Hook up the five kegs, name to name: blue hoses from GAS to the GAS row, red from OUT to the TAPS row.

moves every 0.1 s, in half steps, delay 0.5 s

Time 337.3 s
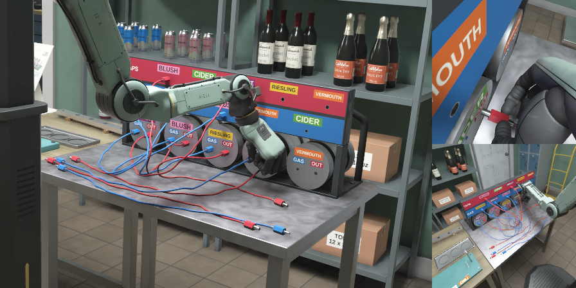C515 R543632670496589546580531448002t522539629i525569631m508552584r487549575e451574602

R507498513502502498500t502506497i501494497m500500499r500500499
R505500508502502498500
R504498504502500498500t503507497i502493496m500500499r500500499
hold
Rt503509496i502491495m500500499r500500499
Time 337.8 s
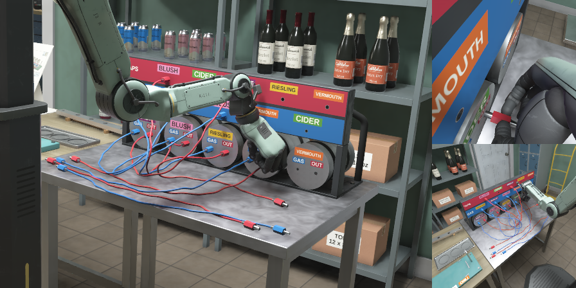C515 R544631671497588548580531448002t522540629i524569631m508552584r487549575e452574602

R504498506
R505498508i501490495m500500498r500500498
R507498513t503510495r500501498
Rt503511495i502489494m500501498
R504498506
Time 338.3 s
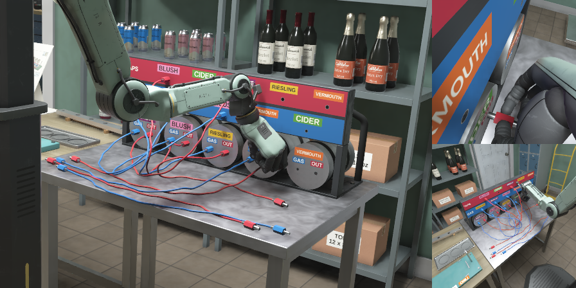C515 R544631672499587549579531448002t522540629i525569632m508552583r487549574e452574602

hold
Rt502513494i502488493m500500499r500500499
R504498504t502510496i502490495
R502500502t501503499i501497499
R502500498t500499500i500501500m500500501r500500501
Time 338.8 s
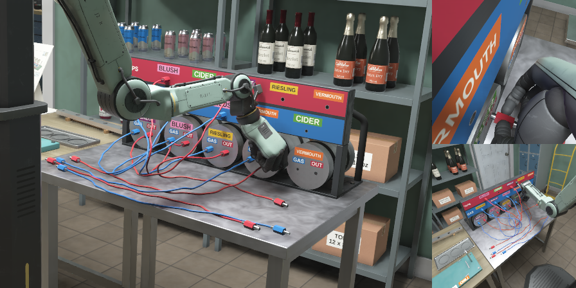C515 R545631673499587549580531448002t523540629i524569631m508553581r487550572e452573603

hold
R500502500t500499500
R494504494t500499500i500502500
R487504487502502498500t500496500i499504500
R483504483504502498500t500492500i499508499m500500503r500499502
R485502483504502496500t500494500m500499506r500499505
R487504485t500499500m500499506r500499506
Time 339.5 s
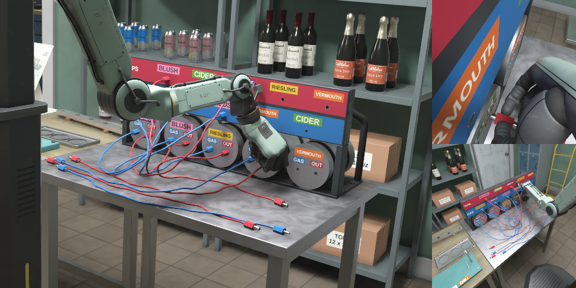C515 R545631673499587549580531448003t522539629i524570632m508553580r487550572e452574603

R487504487504500498500t500502500m499500505r500499505
Rt500503500
Rm500500502
R500500500r500500501
Ri500498500m500500501
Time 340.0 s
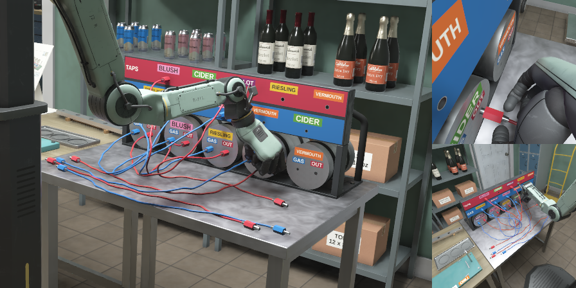C515 R542632669501586552579530447014t522532629i523577631m508552585r487549575e448576599

Rt500504500i501495500
hold
Rt500504500i501495500
Ri500495500
Ri500495500
Rt500502500
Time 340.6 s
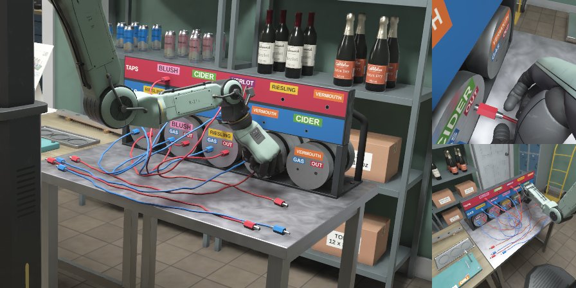C515 R540632668502585553580531448010t522535629i523577631m508552589r487548580e445577597

Rt500503500
Rt500504500
Rt500502499i501497499
Ri500499500
R504498506t500501500
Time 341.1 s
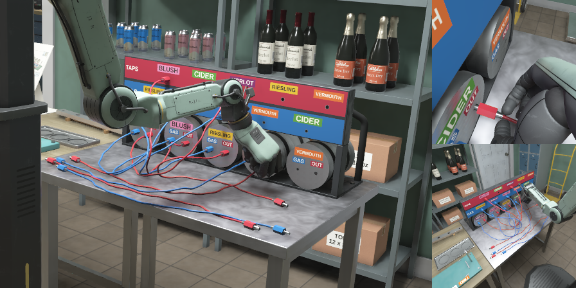C515 R540632668502585553580531448002t523540629i524569631m508552589r487548580e445577597

R507496513i500501500
R511496517i500501500
R511494519t500501500
R514492523
R518492529i500499500
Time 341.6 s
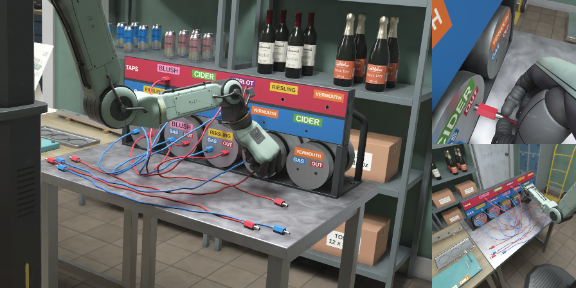C515 R540632668502585553580531448000t523543628i525568631m508552589r487548580e445577597

R521490536
R525488542i500500501
R530484547t500503499i500498500m500500499r500500499
R532484553t501505497i501496499m500500496r500500496
R534484555t501507496i501494498
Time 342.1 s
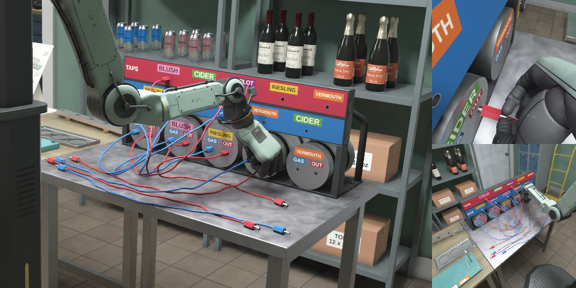C515 R541632669501585552579531447000t522544629i524569630m508553589r487548580e447576599

R534482553t501505497i501495499r500500498
R529482544t500501499i500498500m500500502r500500502
R523482536t500499501i500500501r500500503
R518484528t500498501
R515486517i500500501m500500501
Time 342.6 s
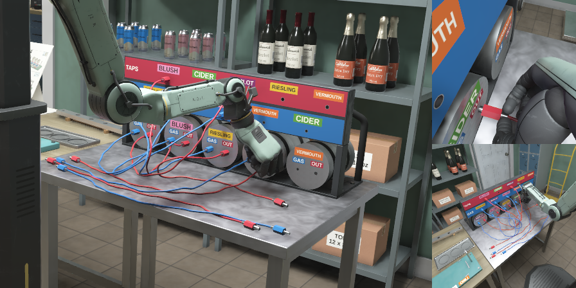C515 R541632670501586551578531446000t522545628i524570628m508553587r487549577e449575600

R509488509t500498500
R506492502t500496500i500502500
R504494502t500491500i499506499
R504496502i499508500m500500501
Rr500500501
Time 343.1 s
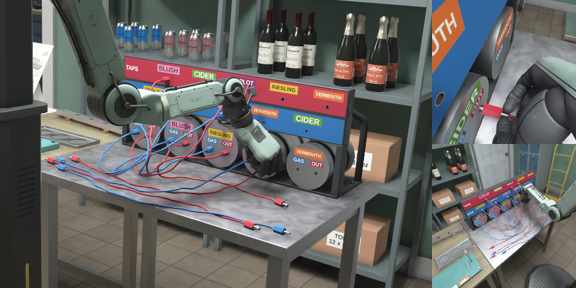C515 R541632670502585552578531446000t522544629i524572629m508553588r487548579e448576599

Ri500501501
Ri500498501
R498500500
hold
Rt501500500
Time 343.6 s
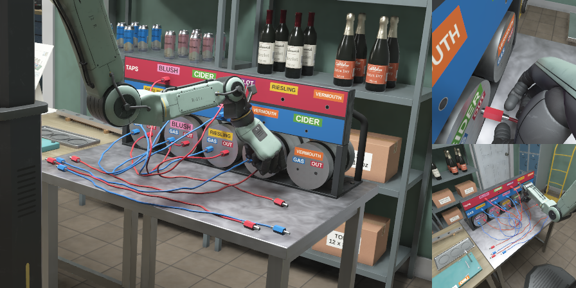C515 R542630670502585553580531448011t522536629i523579629m508552589r487549579e447576599

R500500498
hold
hold
hold
R494506496
R491512493t500501500i500498500
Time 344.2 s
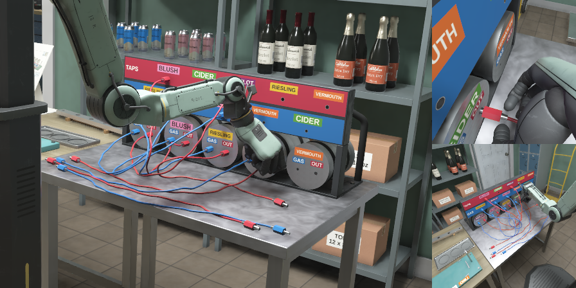C515 R542631670502585553580531448012t522534629i523578631m508552589r487549580e447576598

R492508493t500505500i501495500
R498502498
Ri501495500
Ri501495500
Ri500495500
Rt500501500
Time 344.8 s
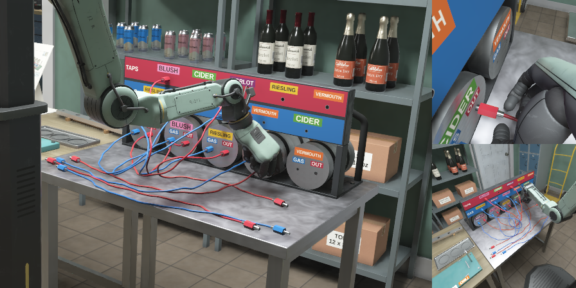C515 R540632668502585553580531448011t522535629i523577631m508552589r487549580e446577597

Rt500503500
Rt500504500
Rt500501499i501497499
Rt500504498i501494498m500500497r500500497
R504498506t500506496i501492496m500500496r500500496
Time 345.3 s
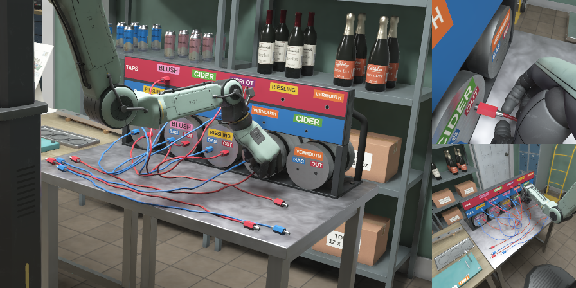C515 R540632668502585553580531448002t523540629i524569631m508552589r487549580e445577597

R507496513t500502500i500502500m500500501r500500501
R511494519t500501501i499503501
R514494523i500503502
R514496521t501501501
R514492525
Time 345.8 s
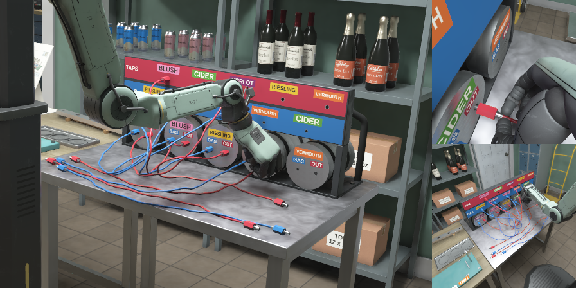C515 R540632668502585553580531448000t523544628i525566630m508552587r487549578e445577597

R518490531t503500501i500499500
R521490538
R525488542i500498500
R525490544t503502499i500498499r500500499
R514500525t503506497i501494497m500500498r500500497
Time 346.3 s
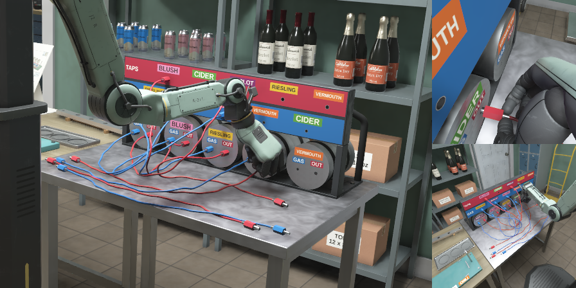C515 R542632670502585552579531447000t520545628i524570631m508552589r487549580e448576599

Rt501506497m500500496r500500496
Rt501507497i501494498r500500496
Ri501493497m500500496r500500497
R502498506t501506498i501494498
R496500498t500502499i500498499m500500501r500500501
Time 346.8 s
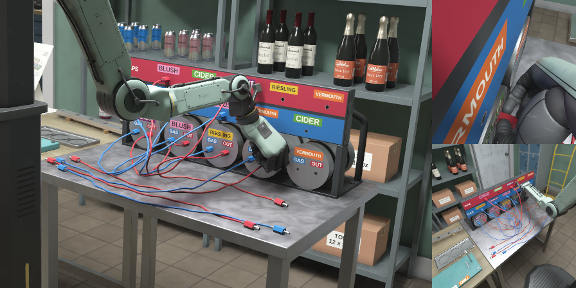C515 R546630676502585553579531447001t522542629i524572630m508552589r487549579e452574603

R491500489t500499500i500501500r500500502
R486502479
R482502472t500498500i500501500m500500501
R484502475t500498500i500501500
R487502481t500496500i500503500
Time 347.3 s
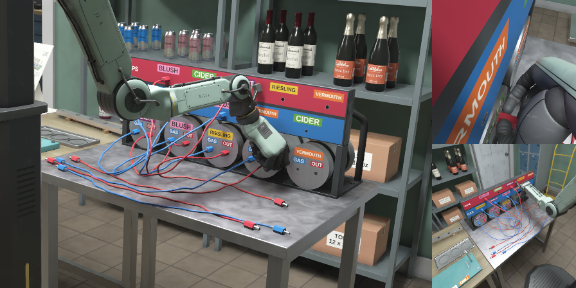C515 R546630676502585553579531448001t522543630i524572631m508553584r487549574e452574604

R495500490t500494500i499505500m500500501r500500501
Rt500495499m500500502r500500502
Ri500502499m500500503r500500503
Ri500500499
hold
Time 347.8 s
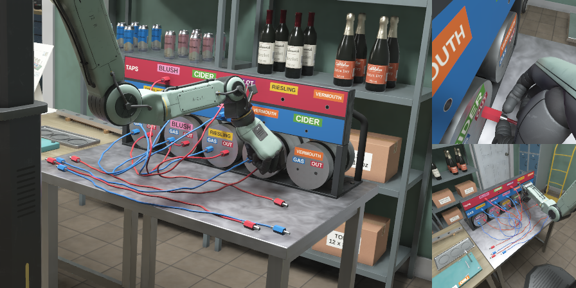C515 R542631670502585553580531448003t522540630i524574631m508552586r487549576e448576599

Rt501500500
hold
R502500502
hold
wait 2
R499486490t500499500
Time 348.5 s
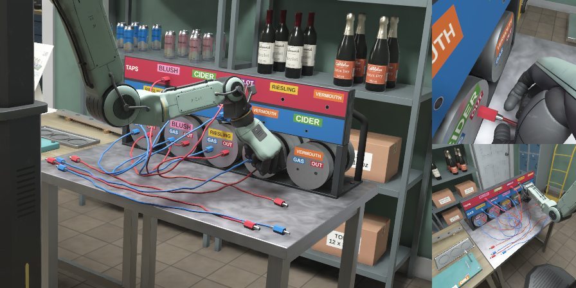C515 R542630669502585553580531448011t522535629i523578630m508552589r487549579e447577598

R496470478
R489460461498504498500
R482458446498510498500
R477466430496520498500
R476474420494528496500
R490484427492534495500
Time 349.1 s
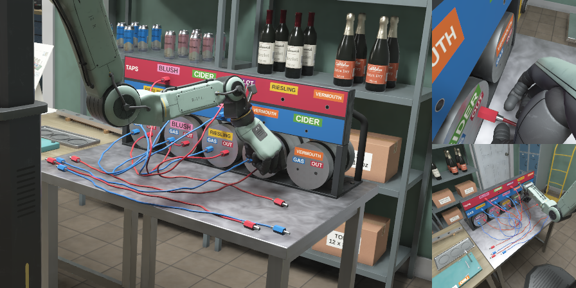C515 R542629669502585553580531448011t522535629i523578630m508552589r487549579e447577598

R505494436492536499500
R511502441494538500500
R511504439494538500500
R507506434494538502500
R503506432494538500500
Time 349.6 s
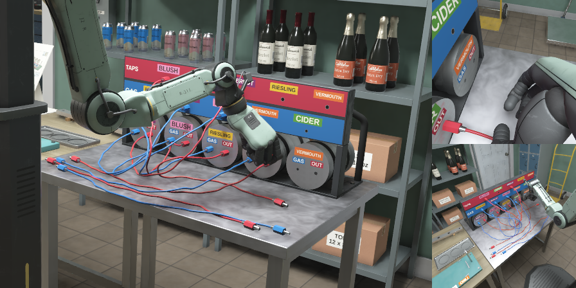C515 R537620652512586550572527436012t522534628i523578630m508552589r487549579e438580590

R500508430494538500500
R498512426496538500500
R498514426496538500500
R498514430494538502500
R501512436494538502500
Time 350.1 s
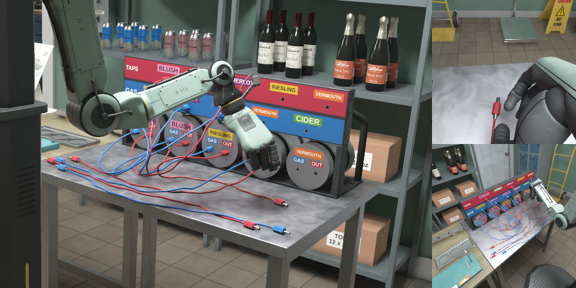C515 R540620634528588538546523414012t522534628i523578630m508552589r487549579e437580589

R503512440494538500500
R506510446494538502500
R508508452494538502500
R509508457494538502500
R511508459494536504500
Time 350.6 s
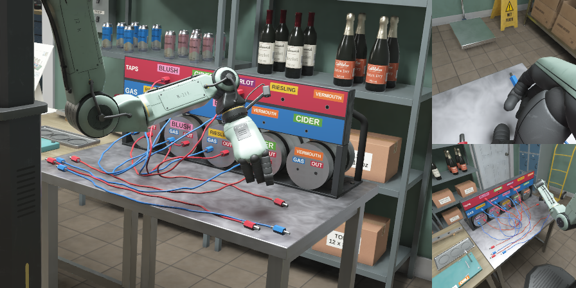C515 R540623613539590522512519403012t522534628i523578630m508552589r487549579e437580587

R513506463496536504500
R513508467496538504500
R512518473494536504500
R510530479494532504500
R505536486496524504500
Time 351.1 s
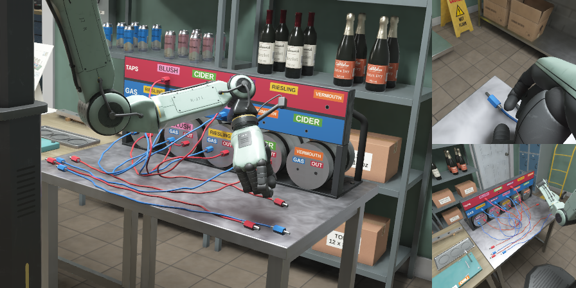C515 R542625598543590502476514404012t522534628i523578630m508552589r487549579e444579589

R500536494498516504500
R498522498500508502500
hold
hold
hold
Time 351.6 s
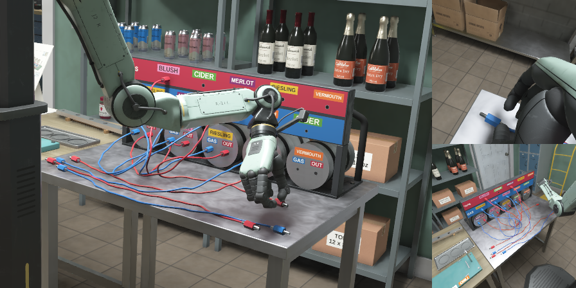C515 R545630588538591484445508417012t522534629i523578630m508552589r487549579e458574593

hold
R501510492502504500500
R501520486502506500500
R501526486500504500500
R499530490500504500500
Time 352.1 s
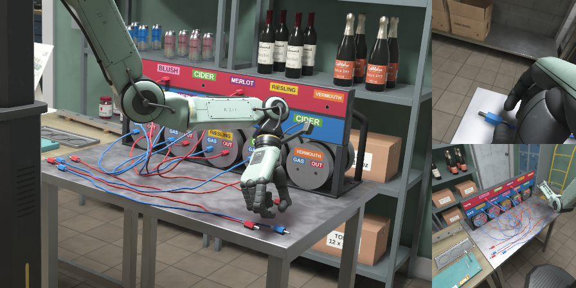C515 R545635587535592480438507422012t522534628i523578630m508552589r487549579e462572594

R498528496
R498520500
R498514502
Rt500503500i500497500
R500512500t500505500i501495500
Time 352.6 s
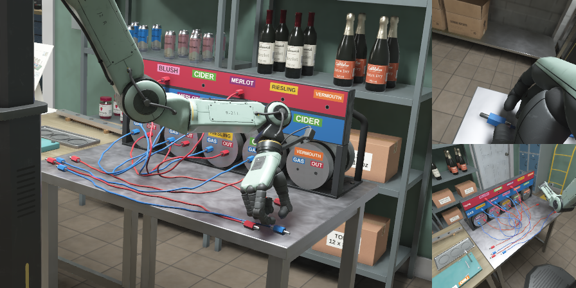C515 R545639585534592480436507424012t522534629i523578630m508552589r487549579e463572593

hold
Ri501495500
Ri500495500
Rt500501500i500495500
Rt500502500i500495500
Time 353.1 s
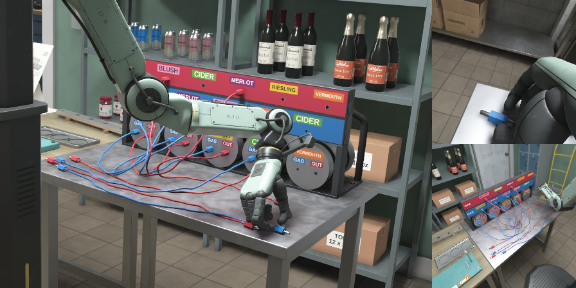C515 R544642584533592480435506424011t522535629i523578630m508552589r486548579e465571593

Rt500501499i500497499
Rt500502498m500500498r500500499
Rm500500497r500501498
R500506500t501504499i501496499m500500497r500501497
R500496500m500500498
